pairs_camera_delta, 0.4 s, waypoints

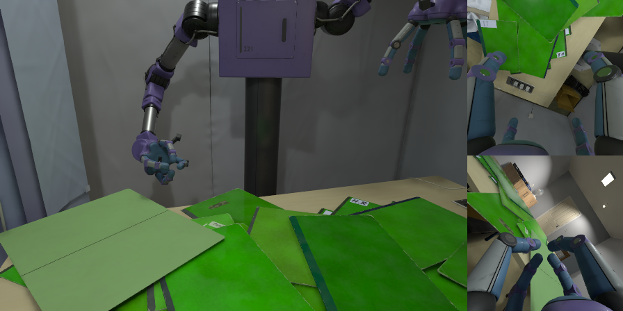R -198 35 971, 56 21 -80, -82 -2 -57, 26, tips 0 -25 175, 20 0 173, 0 20 173, -20 0 173. L 495 -218 765, 0 95 32, -100 -3 7, 195, tips 0 110 179, 110 0 179, 0 -110 179, -110 0 179. Camera 1200, 0 -95 -32

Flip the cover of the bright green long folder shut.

R: position x=-19 y=+19 z=+35 rotation rx=-0.5 ry=+25.7 rz=-7.3 grip=+21 thumb thumb_x=+0 thumb_y=-8 thumb_z=+4 index index_x=+13 index_y=+0 index_z=+6 middle middle_x=+0 middle_y=+13 middle_z=+6 ring ring_x=-13 ring_y=+0 ring_z=+6 | L: position x=+0 y=+0 z=+0 rotation rx=+0.0 ry=+0.0 rz=-0.1
